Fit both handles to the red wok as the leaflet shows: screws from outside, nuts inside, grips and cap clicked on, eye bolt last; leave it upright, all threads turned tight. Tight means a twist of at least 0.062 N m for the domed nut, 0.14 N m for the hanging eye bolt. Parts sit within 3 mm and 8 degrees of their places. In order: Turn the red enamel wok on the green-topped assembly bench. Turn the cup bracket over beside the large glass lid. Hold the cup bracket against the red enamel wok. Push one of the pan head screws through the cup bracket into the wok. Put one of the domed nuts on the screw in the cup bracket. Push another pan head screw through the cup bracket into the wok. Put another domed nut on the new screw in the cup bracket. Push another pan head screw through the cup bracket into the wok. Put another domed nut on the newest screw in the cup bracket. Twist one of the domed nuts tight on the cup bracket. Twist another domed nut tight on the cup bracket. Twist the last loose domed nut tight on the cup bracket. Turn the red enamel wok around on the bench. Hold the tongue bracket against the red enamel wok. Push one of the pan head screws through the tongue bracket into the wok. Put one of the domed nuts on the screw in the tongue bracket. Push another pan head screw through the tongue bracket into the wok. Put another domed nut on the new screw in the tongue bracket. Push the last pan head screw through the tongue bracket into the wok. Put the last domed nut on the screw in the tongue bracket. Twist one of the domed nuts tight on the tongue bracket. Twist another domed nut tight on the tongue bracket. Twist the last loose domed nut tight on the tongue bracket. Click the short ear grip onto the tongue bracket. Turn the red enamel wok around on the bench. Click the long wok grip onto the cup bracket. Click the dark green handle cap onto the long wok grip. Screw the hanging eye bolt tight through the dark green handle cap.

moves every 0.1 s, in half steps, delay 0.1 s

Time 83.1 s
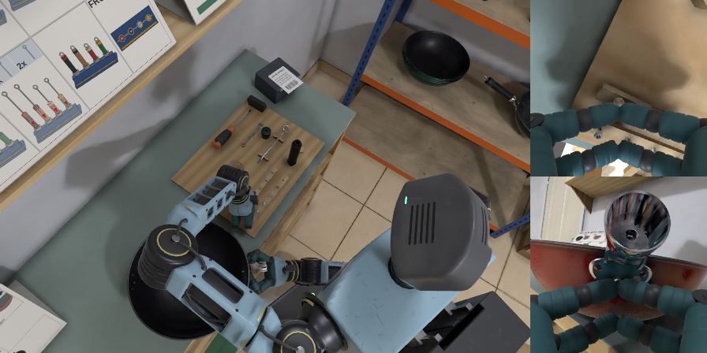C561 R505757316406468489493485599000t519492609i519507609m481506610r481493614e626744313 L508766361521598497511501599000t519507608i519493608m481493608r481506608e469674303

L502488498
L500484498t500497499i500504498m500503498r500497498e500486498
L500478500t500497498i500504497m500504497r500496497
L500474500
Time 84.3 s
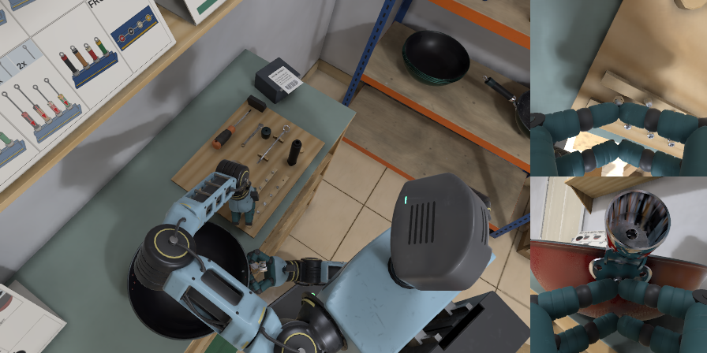C561 R505757316406468489493485599000t519492609i519507609m481506610r481493614e626744313 L508759361521598497511501599000t519507609i519493609m481493608r481506609e469669301

Lm500502501r500498501
Lm500503497r500497497
Lm500503497r500497497
Lm500503497r500497497
hold
Lm500503497r500497497
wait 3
L501478492496486500500
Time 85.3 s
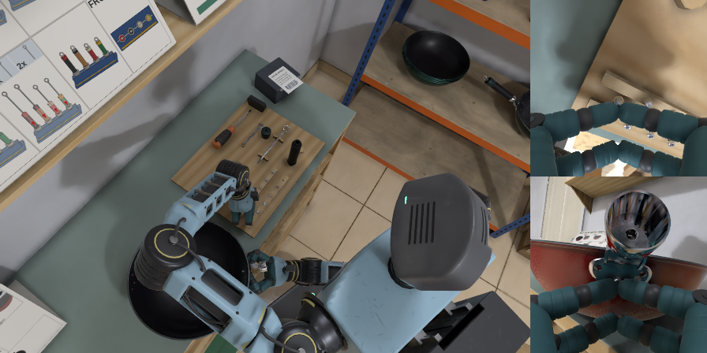C561 R505757316406468489493485599000t519492609i519507609m481506610r481493614e626744313 L508759361521598497511501599000t519507609i519493609m481494607r481506608e469669301

L497454486492472497500
L494422475485452493500
L493400467479436490500
L491400461471422488500
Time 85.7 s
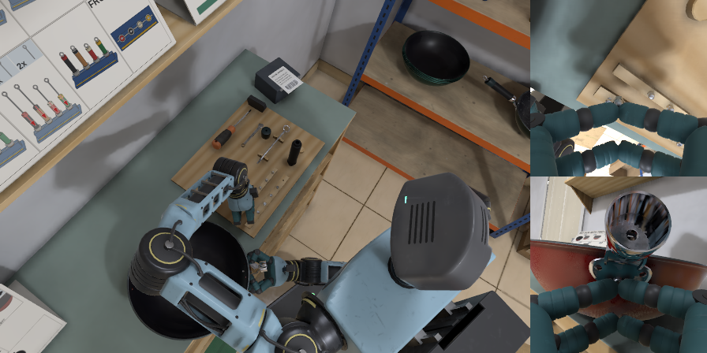C561 R505757316406468489493485599000t519492609i519507609m481506610r481493614e626744313 L508752359524597496495505600000t519507609i519493609m481494607r481506608e467666299

L489412457465414485500
L488440453461406485500e486472449
L486462449457400484500e486480451
L486482447451398484500
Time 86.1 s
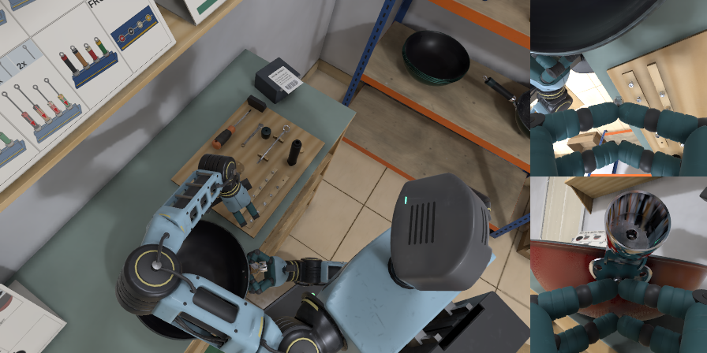C561 R505757316406468489493485599000t519492609i519507609m481506610r481493614e626744313 L506739352533594493451524584000t519507609i519493609m481494607r481506608e464660289

L486492447449398484500e480510448
L484500447447398486500e478522446
L486506447445400486500e477534442
L486508447443402485500e479538442
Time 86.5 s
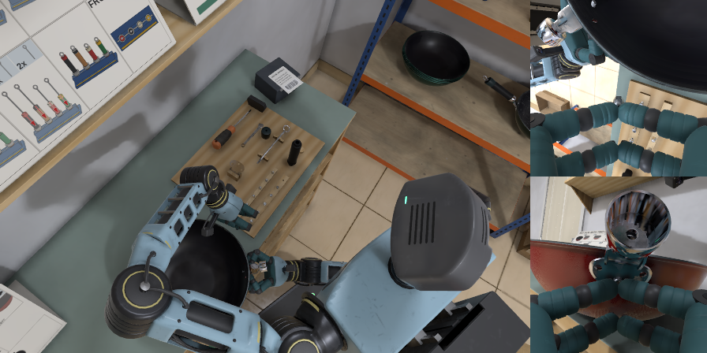C561 R505757316406468489493485599000t519492609i519507609m481506610r481493614e626744313 L504737345545589491421544542000t519507609i519493609m481494607r481506608e462660281

L486512445441404485500e479544434
L486514445439406483500e483548436
L484518445437406483500e487542433
L484520447433408483500e491546435
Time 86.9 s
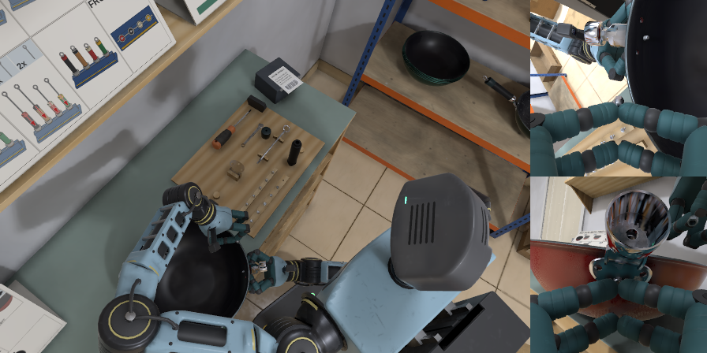C561 R505757316406468489493485599000t519492609i519507609m481506610r481493614e626744313 L502739336557582492418555481000t519507609i519493609m481494607r481506608e458666270

L486522447431410482500e495540435
L486524447431412482500e499538438
L486526445429414480500e501540434
Re498500502 L486532445427416480500e505534438
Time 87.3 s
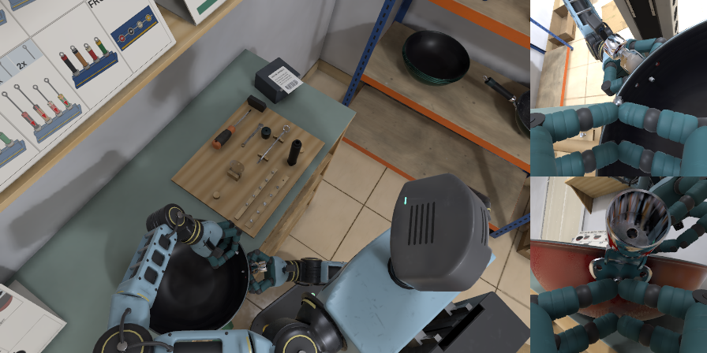C561 R505757316406468489493485599000t519492609i519507609m481506610r481493614e626744313 L499742328568573495448544427000t519507609i519493609m481494607r481506608e457673260

R500498500 L487538443426418478500e509528443
L486546445426422476500
L490550449430426476500
L499548460441442481500e509524469
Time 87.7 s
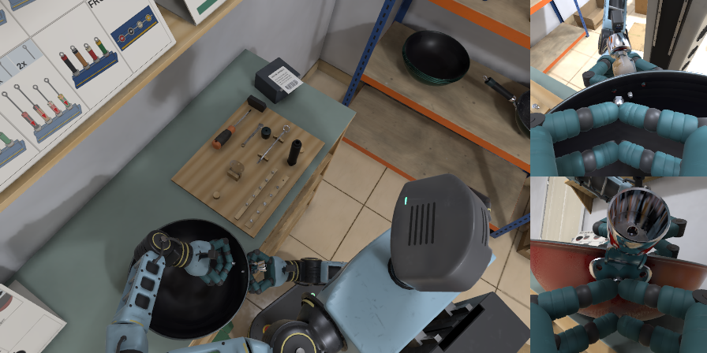C561 R505757316406468489493485599000t519492609i519507609m481506610r481493614e626744313 L497749318579562503498506400000t519507609i519493609m481494607r481506608e458678250

L512542471457458486500
L521530484475476492500
L525518494
hold
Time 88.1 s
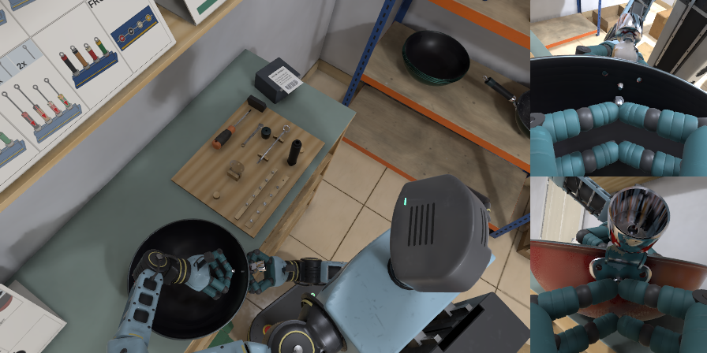C561 R504757316406468489493485599000t519492609i519507609m481506610r481493614e626744313 L498755313582556508521482404000t519507609i519493609m481494607r481506608e459681246

hold
hold
L504500500
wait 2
L504500500
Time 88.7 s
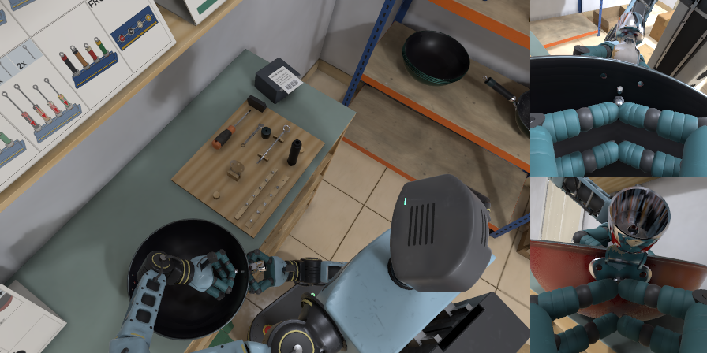C561 R504757316406468489493485599000t519492609i519507609m481506610r481493614e626744313 L500756313582556508522481404000t519507609i519493609m481494607r481506608e459682246

L508502501
L512504501502502498500
L514506499
L514504501
L512504501
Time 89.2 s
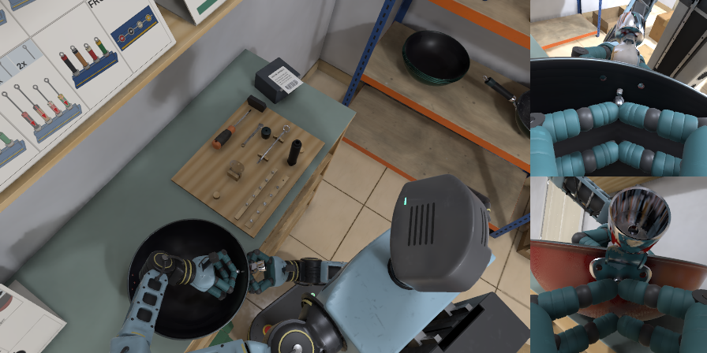C561 R504757316406468489493485599000t519492609i519507609m481506610r481493614e626744313 L501756314583555508521482404000t519507609i519493609m481494607r481506608e459682247

hold
hold
hold
hold
hold
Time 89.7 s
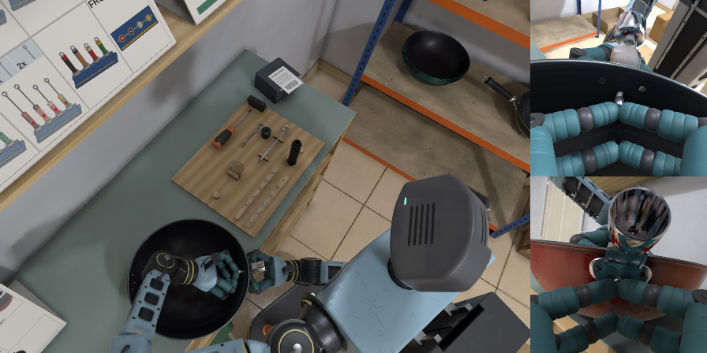C561 R504757316406468489493485599000t519492609i519507609m481506610r481493614e626744313 L502757314583555508521482404000t519507609i519493609m481494607r481506608e459682247

L504498500
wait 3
L504498498
L504500498500502498500
L506500498
L506502498
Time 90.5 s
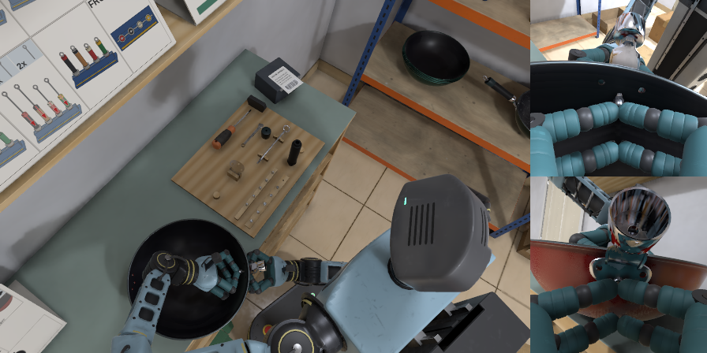C561 R504757316406468489493485599000t519492609i519507609m481506610r481493614e626744313 L502757314583555507520482404000t519507609i519493609m481494607r481506608e459682247

hold
L504502498
L504502500
L506502500
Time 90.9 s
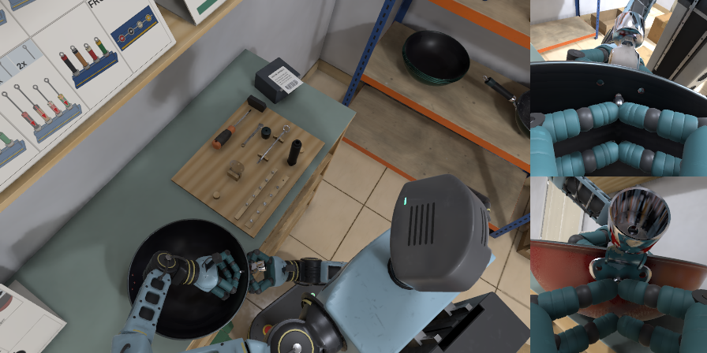C561 R504757316406468489493485599000t519492609i519507609m481506610r481493614e626744313 L503757314584554507520482404000t519507609i519493609m481494607r481506608e459683248

hold
L506500498
L506500498
L506500500506502502500
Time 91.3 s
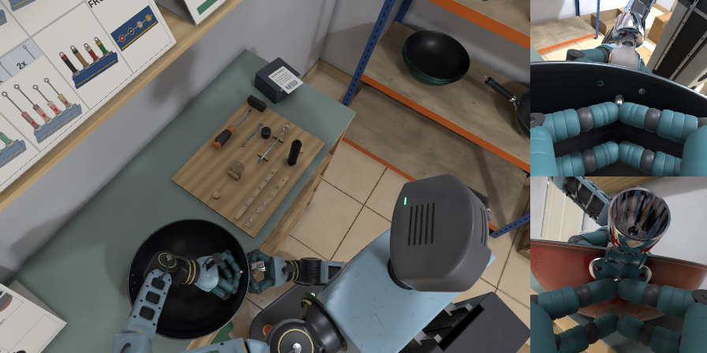C561 R504757316406468489493485599000t519492609i519507609m481506610r481493614e626744313 L503758314584554507520482404000t519507609i519493609m481494607r481506608e459683248

L505500508542516505500
L505498516584534509500
L504496522615546511500
L504492522631552513500
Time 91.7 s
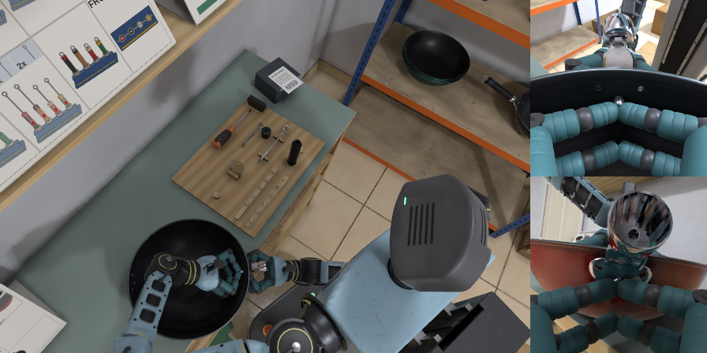C561 R505757316406468489493485599000t519492609i519507609m481506610r481493614e626744313 L503758315583554511513499401000t519506609i519492609m481494607r481506608e459683247

L506488523637554515500
L506486521639554515500
L509482517639554515500
Rr500502501 L511480511637556515500
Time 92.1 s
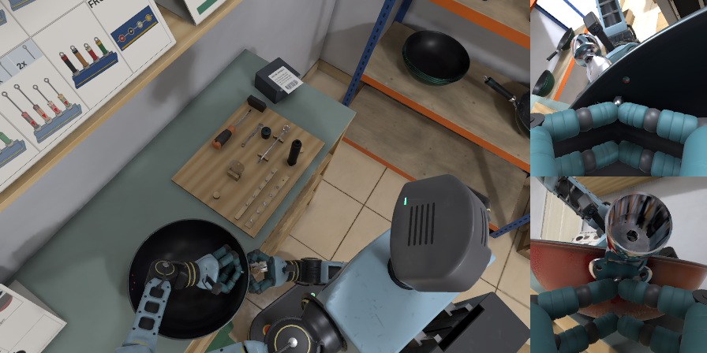C561 R505757316406468489493485599000t519492609i519507609m481506610r481493614e626744313 L504756319585546525481572434000t519506609i519492609m481494607r481506608e460686243

Ri500495497 L511478507637554513500
Rt500502499 L512476503637554513500e499516512
Rr500502501 L514476497639554513500e497512518
Rm500497499 L515476493639554513500e496512520
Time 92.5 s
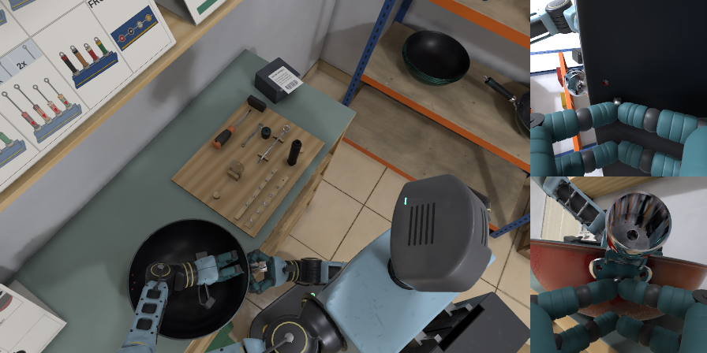C561 R505757316406468489493485599000t519492609i519507609m481505610r481493616e626744313 L505752320591532528465593509000t519506609i519492609m481494607r481506608e461689244

L513480487637554513500e499518518
L513482483637554513500e499520518
L512486479637554513500
L510490477637556513500
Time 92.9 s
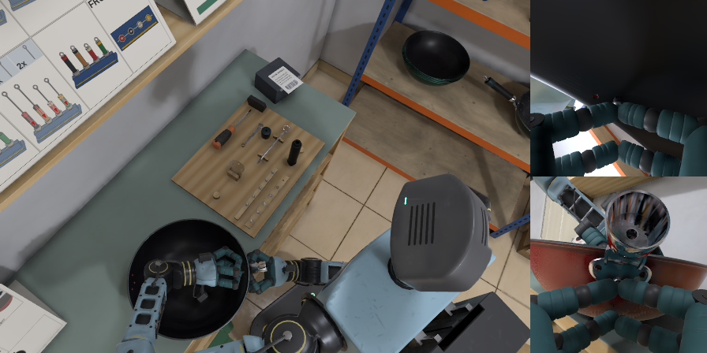C561 R505757316406468489493485599000t519492609i519507609m481504610r481493617e626744313 L507749318596521519472555579000t519507609i519492609m481494607r481506608e460691247

L508494475637556513500
L506500474637556513500
L504504474637556513500
L502510476637556513500
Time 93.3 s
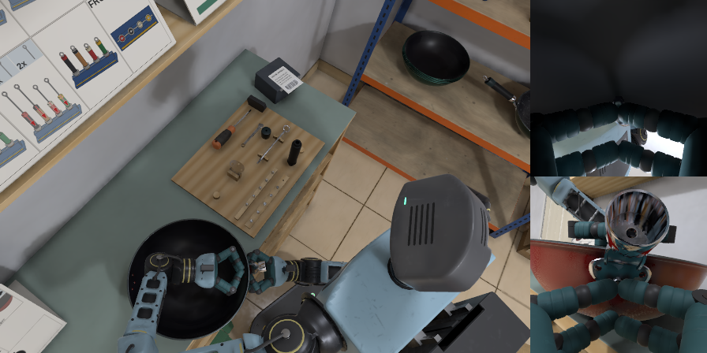C561 R505757316406468489493485599000t519492609i519507609m481504610r481493617e626744313 L508748315598519506496492600000t519507609i519492609m481494607r481506608e460694249

L500514478637556513500
L499516482637556513500e500498500
L497520486637556513500
L497522492635556513500
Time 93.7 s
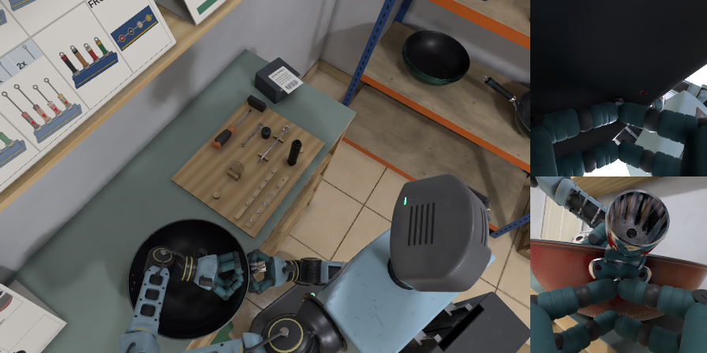C561 R505757316406468489493485599000t519492609i519507609m481504610r481493617e626744313 L507750311596528493526427563000t519507609i519492609m481494607r481506608e460695249

L494522496635556513500
L494522500635556515500
L494522505637556515500
L495520510631552515500
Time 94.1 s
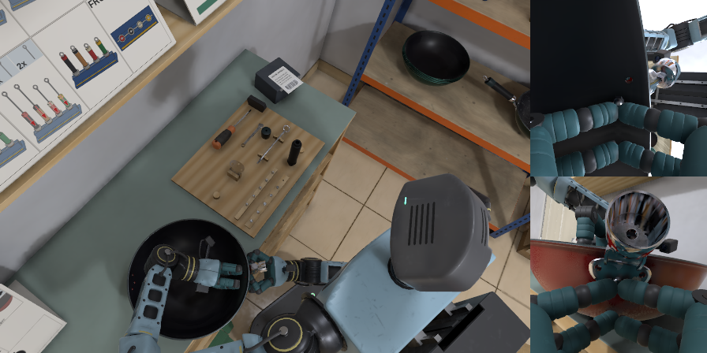C561 R505757316406468489493485599000t519492609i519507609m481504610r481493617e626744313 L506754310590542491540410487000t519507609i519492609m481494607r481506608e461694248

L497514508596538510500
hold
L502502502
L502500500506504500500
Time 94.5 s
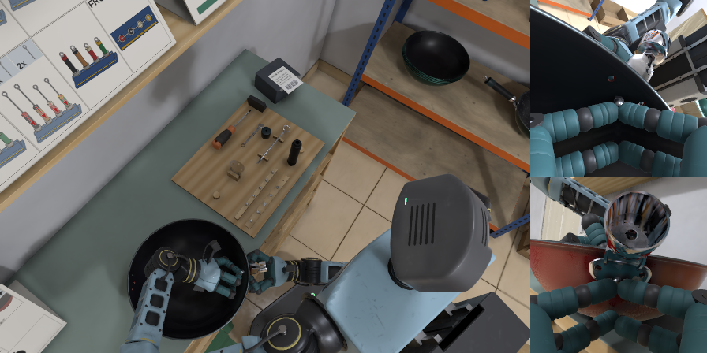C561 R505757316406468489493485599000t519492609i519507609m481504610r481493617e626744313 L505756311586551498535438430000t519506609i519492609m481494607r481506608e461694244

hold
hold
hold
hold
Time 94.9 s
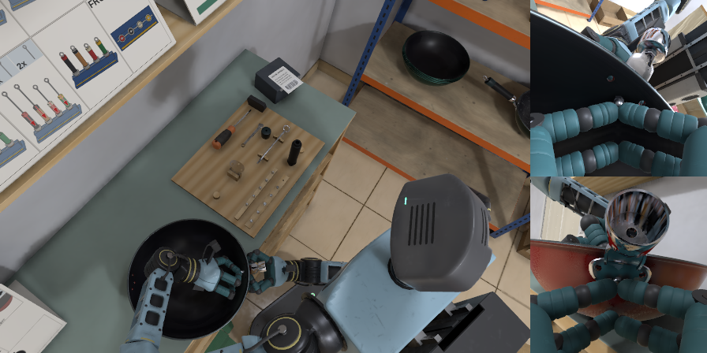C561 R505757316406468489493485599000t519492610i519507609m481504610r481493617e626744313 L504756311586551498534439429000t519506609i519492609m481494607r481506608e461694244

L504500500t500499500i500501500m500502499r500498499
Lt500500499i500499500m500499500r500499500
Lt500502500i500498500m500497500r500503500
Lt500505500i500495500m500495500r500505500
Lt500512500i500489500m500490500r500511500
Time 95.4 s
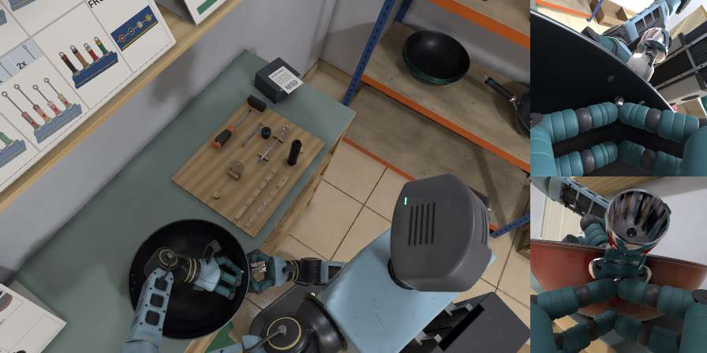C561 R505757316406468489493485599000t519492610i519507609m481504610r481493617e626744313 L505757311586551498534439429000t519507608i519491609m481492608r481507608e461694245

Lt500519502i500481502m500483503r500518503
Lt500515502i500485502
Li500491501r500511502
hold
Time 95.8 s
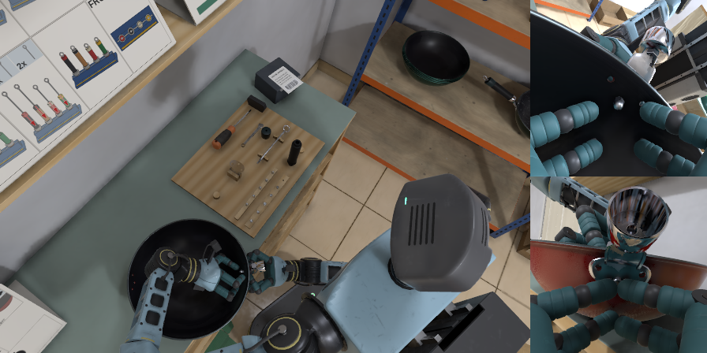C561 R504757316406468489493485599000t519492610i519507609m481504610r481493617e626744313 L505757311586551497534439429034t519525610i519475611m481477610r481523611e461694245

hold
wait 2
L500498498
L494494498
L486490497498498500500
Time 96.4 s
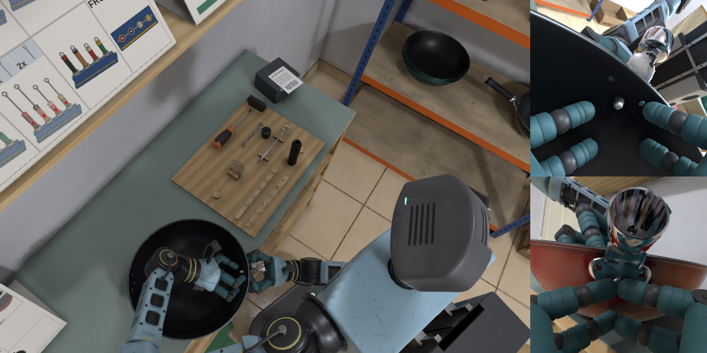C561 R504757316406468489493485599000t519492610i519507609m481504610r481493617e626744313 L504757311586551497534439429036t519526611i519474611m481474610r481526611e461694245

L478482498494496502500
L482468499480486500500
L496448502458472501500
L512432505436456501500
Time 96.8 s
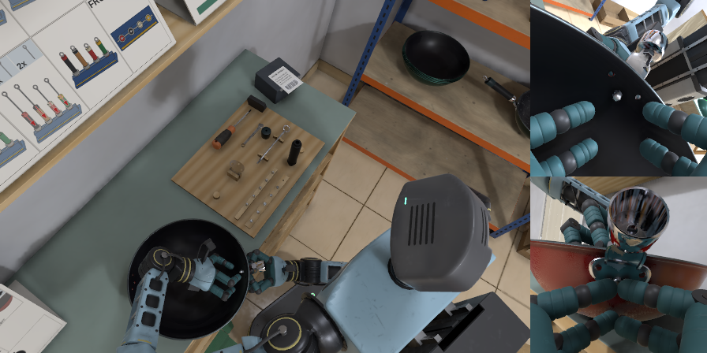C561 R504757316406468489493485599000t519492610i519507609m481504610r481493617e626744313 L501753311586551498537435434036t519526611i519474611m481474610r481526611e461693244

L525422508418444499500
L531420511408438499500
L535426511402436496500
L535436509400436494500
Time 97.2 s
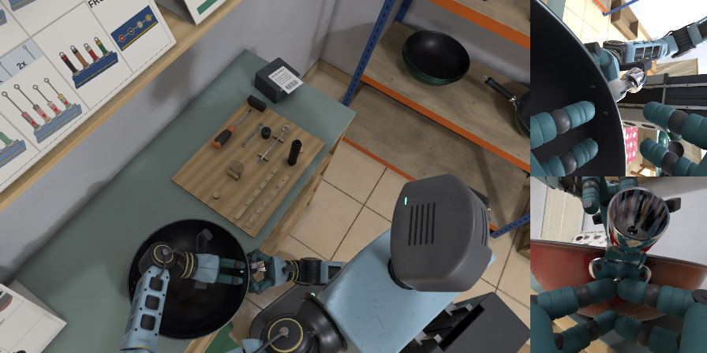C561 R504757316406468489493485599000t519492610i519507609m481504610r481493617e626744313 L504743312586551501550417473036t519526611i519474611m481474610r481526611e462689240

L537450509400436494500
L537464509400434492500
L535478511400436492500
L535494511400436490500
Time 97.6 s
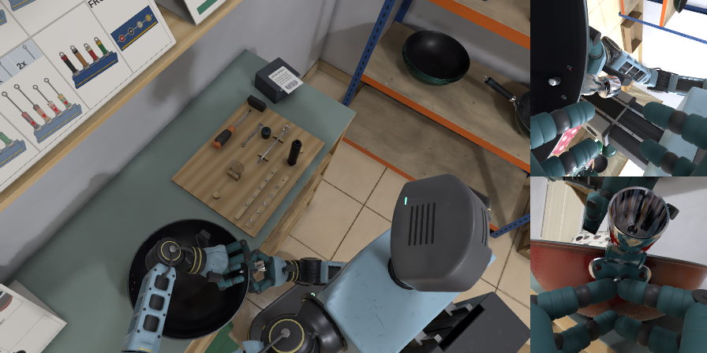C561 R504757316406468489493485599000t519492610i519507609m481504610r481493617e626744313 L510734314587550504543422545036t519526611i519474611m481474610r481526611e462686238

L535508511400436490500e498498504
L535520509401436488500e498498506
L535528509401438488500
L531532509411444487500
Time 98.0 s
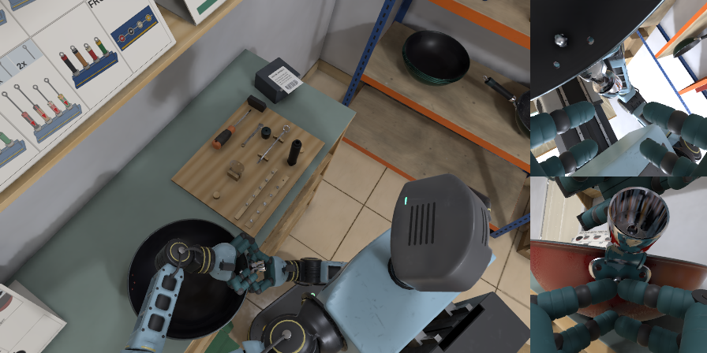C561 R504757316406468489493485599000t519492610i519507609m481504610r481493617e626744313 L515735316587548508514459590036t519526611i519474611m481474610r481526611e462686239

L525530508425454490500
L520522506447466492500
hold
hold
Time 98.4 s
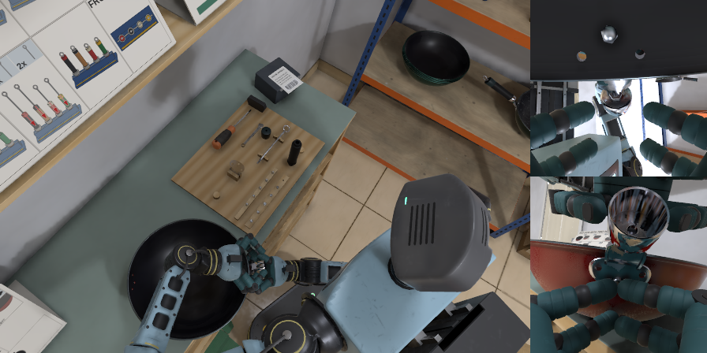C561 R504757316406468489493485599000t519492610i519507609m481504610r481493617e626744313 L519739317588546511489498599036t519526611i519474611m481474610r481526611e462687241

hold
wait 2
L506502500500500498500
L512506499500498496500
L518510499500498494500
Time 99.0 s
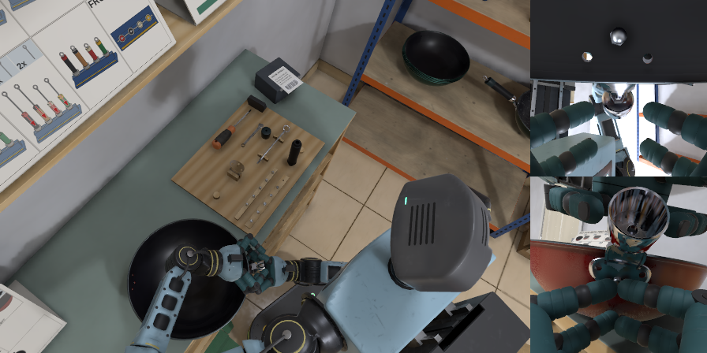C561 R504757316406468489493485599000t519492610i519507609m481504610r481493617e626744313 L519740317588546511487501599036t519526611i519474611m481474610r481526611e462687240

L522512500500498494500
L522510500
L518508501
L512504501
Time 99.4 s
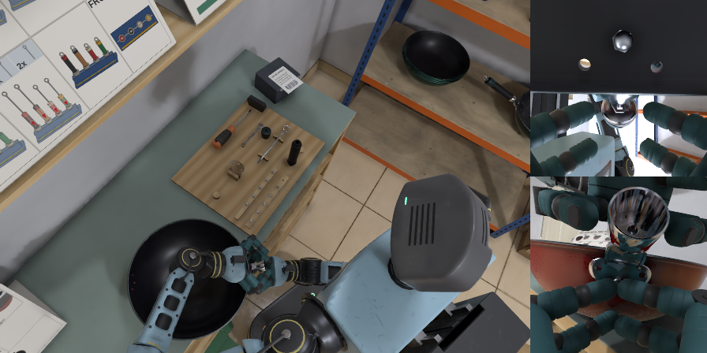C561 R504757316406468489493485599000t519492610i519507609m481504610r481493617e626744313 L522742317590543512486501599036t519526611i519474611m481474610r481526611e461689241

hold
hold
hold
Lt500497498i500503498m500503498r500497498
hold
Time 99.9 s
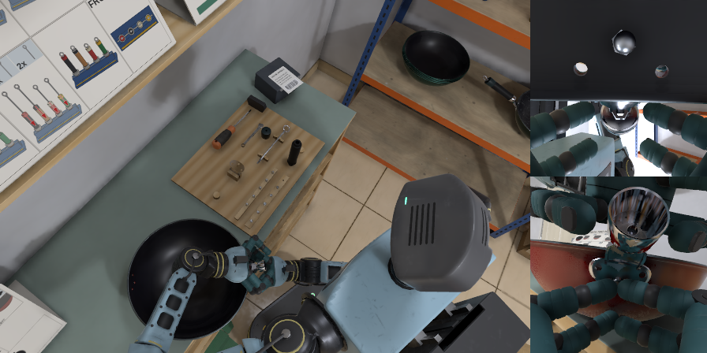C561 R504757316406468489493485599000t519492610i519507609m481504610r481493617e626744313 L523742318590543512486501599036t519526611i519474611m481474610r481526611e461689242

Lt500496499i500503499m500503499
Lt500495500i500505500m500505500r500496500
Lt500495500i500505500m500505500r500495500
Lt500495500i500505500m500505500r500495500
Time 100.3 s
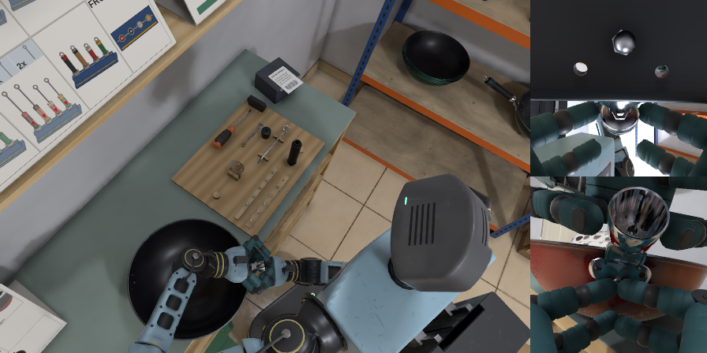C561 R504757316406468489493485599000t519492610i519507609m481504610r481493617e626744313 L523742318590543512486501599027t519521609i519478609m481479609r481523609e461689242

Lt500499500i500501500m500505500r500495500
Lt500501500m500505500r500495500
Li500500499m500505500r500495500
Lm500505500r500495500
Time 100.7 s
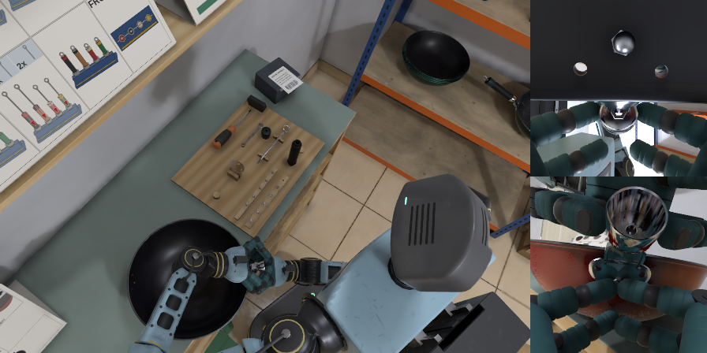C561 R504757316406468489493485599000t519492610i519507609m481504610r481493617e626744313 L523742318590543512486501599025t519520610i519479610m481484609r481517609e461689242

Lm500505500r500495500
Lm500505500r500495500
Lm500505500r500495500
Lm500505500r500495500
